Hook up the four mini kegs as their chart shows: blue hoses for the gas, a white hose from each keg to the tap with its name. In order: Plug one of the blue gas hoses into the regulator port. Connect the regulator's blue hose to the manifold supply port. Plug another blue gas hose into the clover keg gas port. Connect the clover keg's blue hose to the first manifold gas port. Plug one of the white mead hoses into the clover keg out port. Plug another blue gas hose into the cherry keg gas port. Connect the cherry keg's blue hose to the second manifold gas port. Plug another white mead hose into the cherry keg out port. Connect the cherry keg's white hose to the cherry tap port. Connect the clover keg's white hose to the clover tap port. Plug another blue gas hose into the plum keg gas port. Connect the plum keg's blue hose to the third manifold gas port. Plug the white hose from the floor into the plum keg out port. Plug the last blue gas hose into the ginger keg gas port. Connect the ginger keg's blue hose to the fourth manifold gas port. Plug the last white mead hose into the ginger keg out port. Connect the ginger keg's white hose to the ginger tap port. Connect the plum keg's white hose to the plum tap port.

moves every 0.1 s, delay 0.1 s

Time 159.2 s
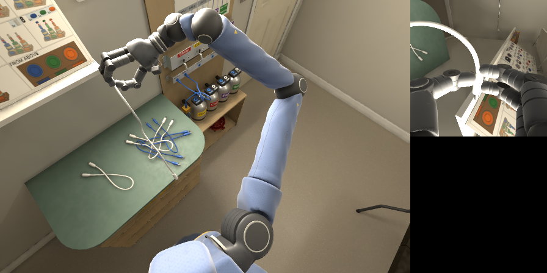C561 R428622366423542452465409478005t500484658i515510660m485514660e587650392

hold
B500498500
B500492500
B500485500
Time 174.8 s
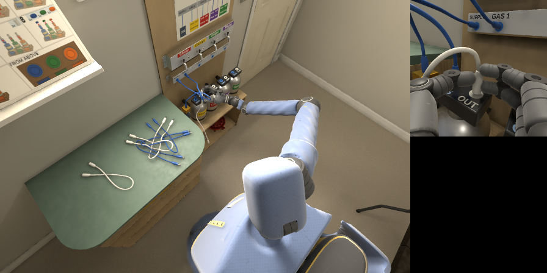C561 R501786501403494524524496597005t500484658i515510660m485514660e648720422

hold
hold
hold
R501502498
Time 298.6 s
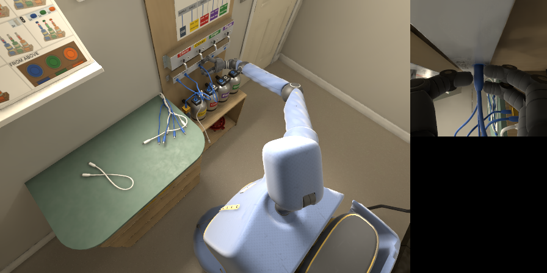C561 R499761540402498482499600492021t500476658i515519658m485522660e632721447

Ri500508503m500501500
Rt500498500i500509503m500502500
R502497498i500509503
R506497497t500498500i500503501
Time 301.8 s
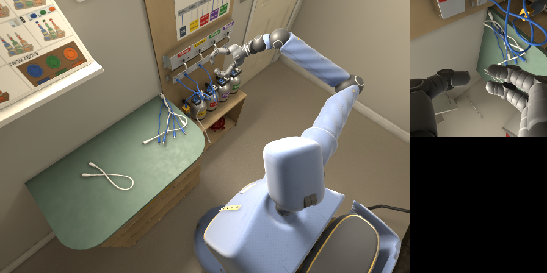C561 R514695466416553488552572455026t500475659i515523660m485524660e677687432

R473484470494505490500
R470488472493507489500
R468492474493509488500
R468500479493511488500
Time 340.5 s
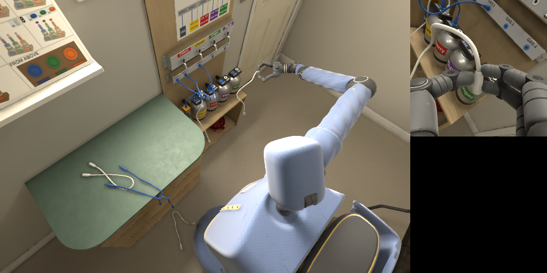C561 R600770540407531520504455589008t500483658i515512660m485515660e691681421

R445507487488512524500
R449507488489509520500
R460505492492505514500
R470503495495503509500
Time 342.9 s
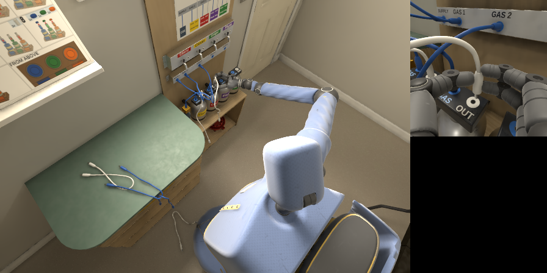C561 R524780527403512523523496597008t500483658i515512660m485515660e671710432

hold
hold
hold
R500497500
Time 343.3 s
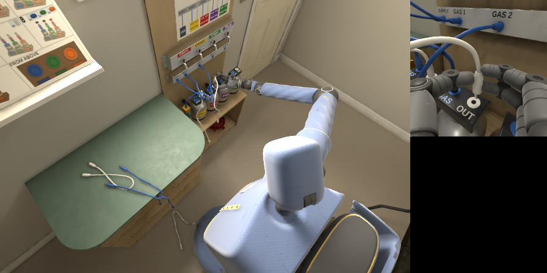C561 R524780526403512523523496597008t500483658i515512660m485515660e671710432

hold
hold
hold
hold
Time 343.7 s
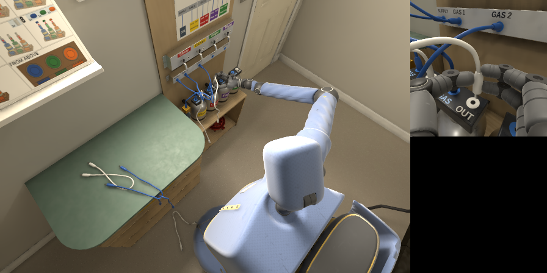C561 R524780527403512523523496597008t500483658i515512660m485515660e671710432

hold
R499500498
R499502497499500501500
R499504497
R499503497
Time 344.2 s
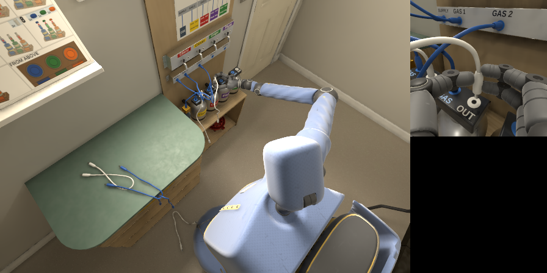C561 R524781526403512523523497597008t500483658i515512660m485515660e671711432

R499503497
R499503497e495503503
R499503498
R499501499
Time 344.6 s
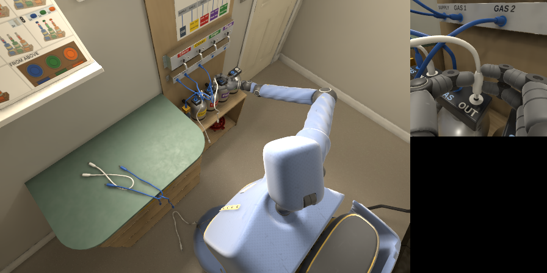C561 R523783526403512523523498597008t500483658i515512660m485515660e670712432

R500502499
R500502498
R500502498
R500502499
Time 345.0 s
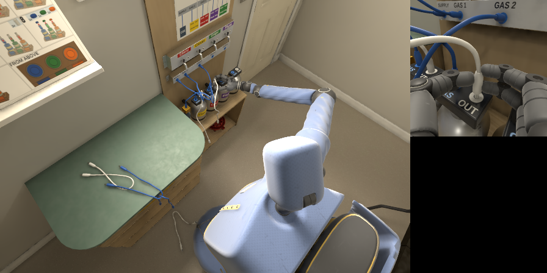C561 R523785526403512523523498597008t500483658i515512660m485515660e669713432

R500503499
R500504499
R500505499
R500506499
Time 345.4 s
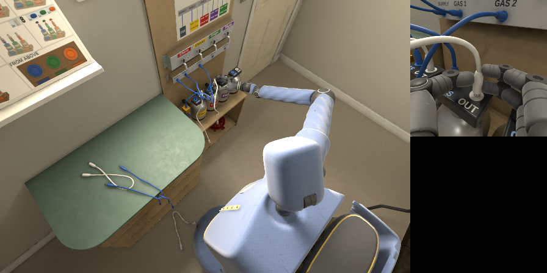C561 R523786526403512523523497597008t500483658i515512660m485515660e669714432

R500505499
R501506498
R501507498
R501509498
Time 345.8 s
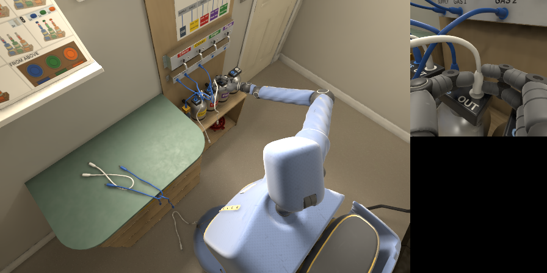C561 R523787526403511523523497597008t500483658i515512660m485514660e668715432

R501510498
R501510498
hold
hold
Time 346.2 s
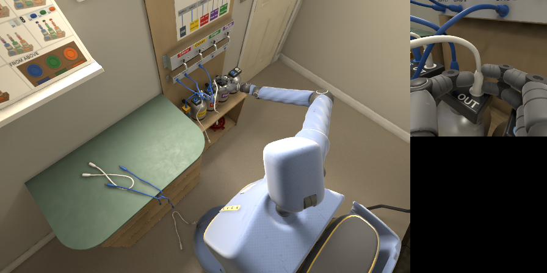C561 R523788526403511523523497597008t500483658i515512660m485514660e668716432

hold
hold
R501504498
R501501498i500486492
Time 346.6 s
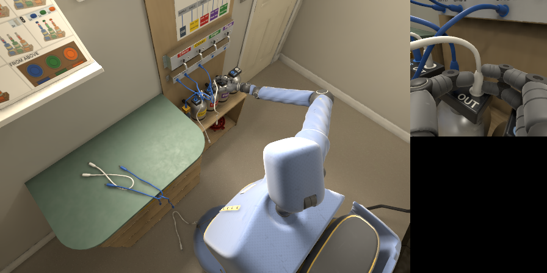C561 R523788526403512523523497597008t500483658i515512660m485514660e668715432

Rt500511494i500492495m500490495
R501501498t500500499i500503499m500501498
Rt500493501i500511500m500508500
Rt500492502i500511501m500509500
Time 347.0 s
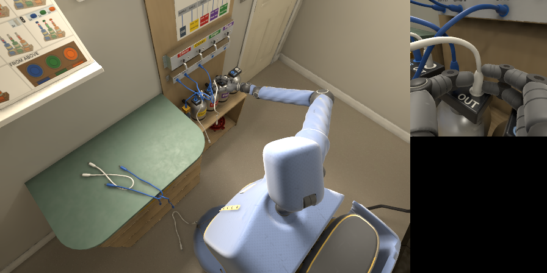C561 R523788526403512523523498597011t500482658i515514659m485516660e668715432

Rt500492502i500509501m500509501
Rt500497500i500504501m500507501
Ri500501500m500506501
hold
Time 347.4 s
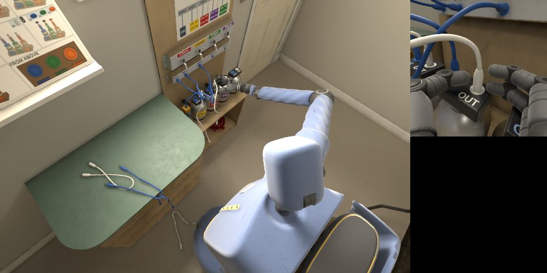C561 R524789526403512523523498597028t500474659i515524660m485525660e668715432

R504497498m500502500
R509495497
R517492495500499501500
R525490493501498501500t500499500i500502500
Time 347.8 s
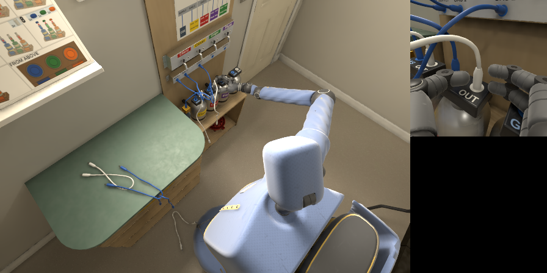C561 R527788525403511522522498597028t500474659i515524660m485527660e671713431

R538486493502496500500m500499500
R549483494502494500500
R558480495504491500500t500499500
R562480494506488499500
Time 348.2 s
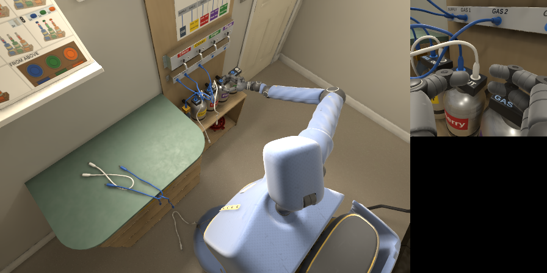C561 R543783523402511517517496598030t500474659i515526660m485526660e677706429

R560485490512488496500
R554492484519489493500
R545502475529490490500
R537509468535491487500
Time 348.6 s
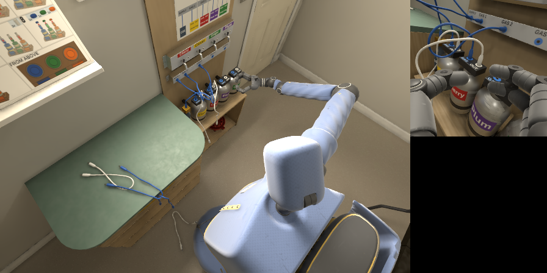C561 R569779517402518505499468595030t500473658i515526660m485526660e687691424

R531514465538491485500
R528516465538491484500
R525518465538489484500
R522519466538487484500
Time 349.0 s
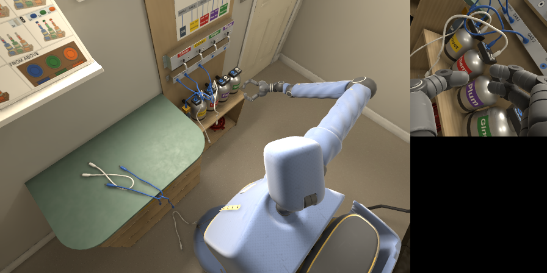C561 R581787503406534508478425562030t500473659i515526660m485526660e693675419

R518522470538486484500
R510527474537484485500
R503532477536482485500
R496535481536480486500
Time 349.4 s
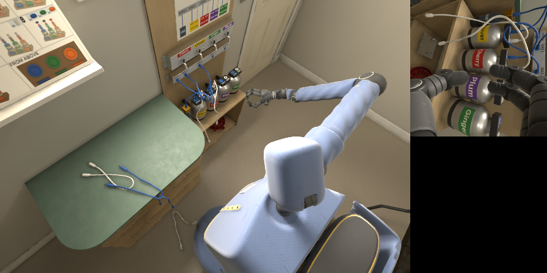C561 R587797494411545510457411516030t500473659i515526660m485526660e694669417

R492538484535479487500
R489539484534477487500
R489539485534476487500
R489538485534476487500
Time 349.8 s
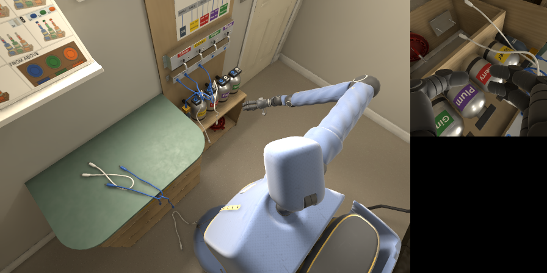C561 R584814487417554510447426457030t500473659i515526660m485526660e693675419

R489540484533475487500
R489540485533474487500
R489539486532473488500
R489537485530474488500
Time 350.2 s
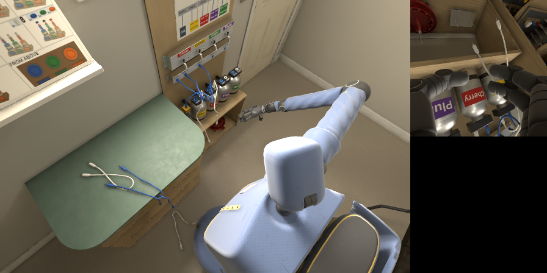C561 R579832481422562509463467413030t500473659i515526660m485526660e691685421

R492528488524479490500
R495519491516486493500e493516504
R497509495508493496500e495509503
Re497504502
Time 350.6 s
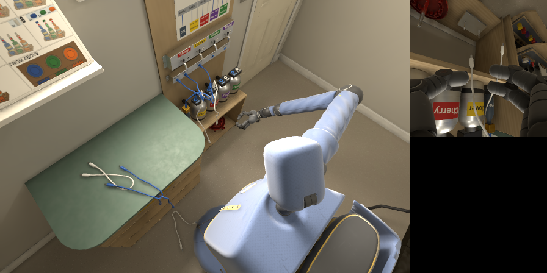C561 R576843477427568509486499401030t500473659i515526660m485526660e688695422

hold
R500497500500500500500
hold
hold
R494500500502503503500
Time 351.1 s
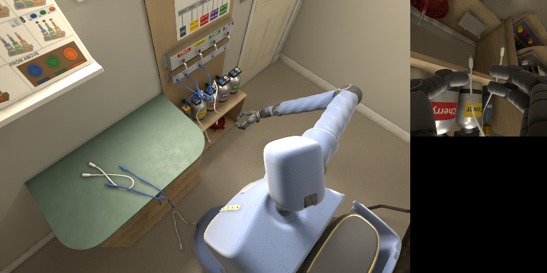C561 R576843477427568509487499401030t500473659i515526660m485526660e688694422

R485502501504507507500
R473505502506512512500
R464506504508516516500
R460507504509518518500
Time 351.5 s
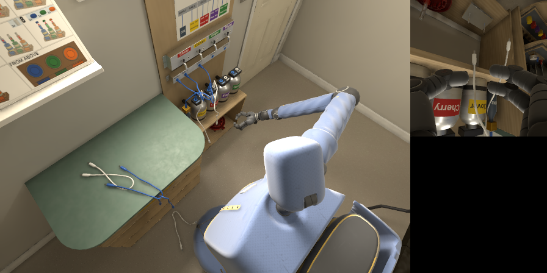C561 R570844478423561519478502402030t500473659i515526660m485526660e687700422

R459507504509519519500
R459507504510520519500
R459507505510520519500t500502500i500498500m500498500
R462506506508517516500t500502499i500498499m500498499
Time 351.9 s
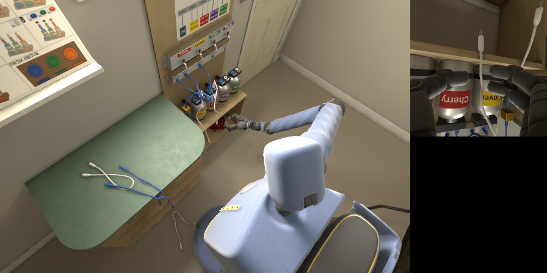C561 R552847481419534547450503413030t500473659i515526660m485526660e679731417

R466506508507514513500t500502500i500498500m500498500e470562486
R472504512505509508500t500502499i500498499m500498499
R477504513t500500501i500499500m500499500
R484502513501502501500
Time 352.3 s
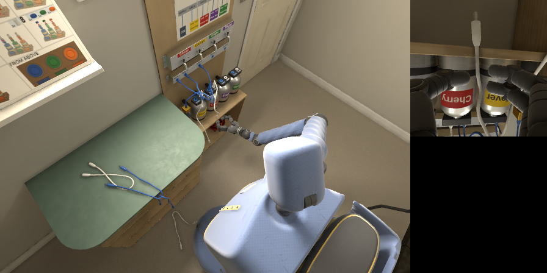C561 R539849486423518562437500422025t500476658i515523660m485524659e669748414

R489501509t500502501i500497501m500498501
R494499504t500505500i500495501m500496501
Ri500495500m500495500
Rt500504500i500494500m500495500
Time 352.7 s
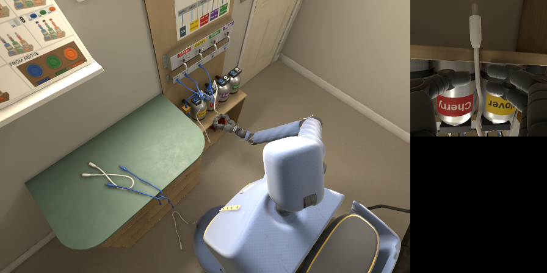C561 R535850489424517563436500423022t500477659i515521661m485522660e667751414

R500498499t500503500i500494500m500495500
Rt500503500i500495500m500495500
Rt500503500i500494500m500495500
Rt500504500i500494500m500495500
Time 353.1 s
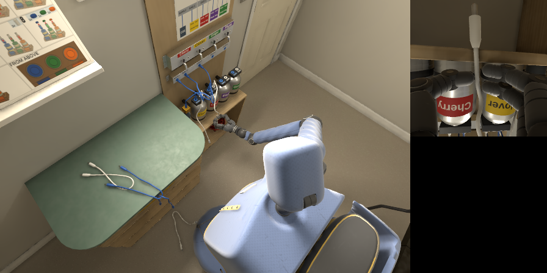C561 R535850489424517563436500423010t500482659i515514660m485515660e667751414

Rt500504500i500494500m500495500
Rt500505499i500494499m500495499
Rt500500499i500494499m500494499
Ri500498499m500494499
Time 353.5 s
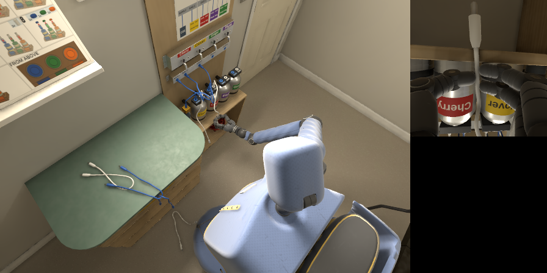C561 R535850489424517563436500423004t500484660i515509661m485512661e667751414

Rm500494499
Rm500493499
Rt500503498i500497498m500498498
Rt500507497i500494497m500496497
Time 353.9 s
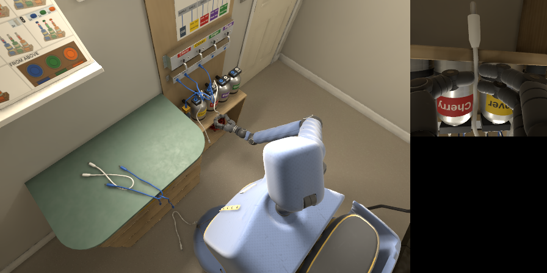C561 R535850489424517563436500423004t500482660i515509661m485507662e667751414

Rt500511495i500492496m500494495
Rt500511494i500491495m500492495
hold
hold
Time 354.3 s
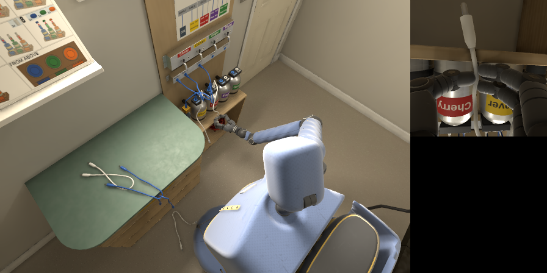C561 R535850489424517563436500423001t500484659i515507660m485508660e667751414

hold
Rt500510495
hold
hold
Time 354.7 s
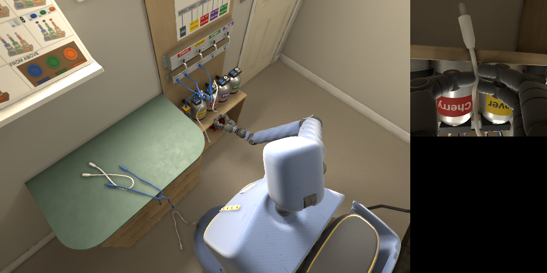C561 R535850489424517563436500423001t500484659i515507660m485508660e667751414

R507497493
R514497487
R518501482499500499500
R516508482498500498500
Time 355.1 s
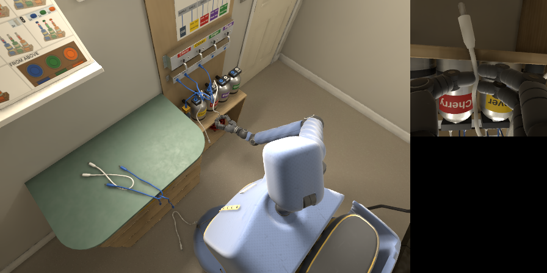C561 R538850486424518563436500423001t500484659i515507660m485508660e670748413

R515519484497500496500
R512527485496500495500
R511532485495500494500
R512533486495500494500
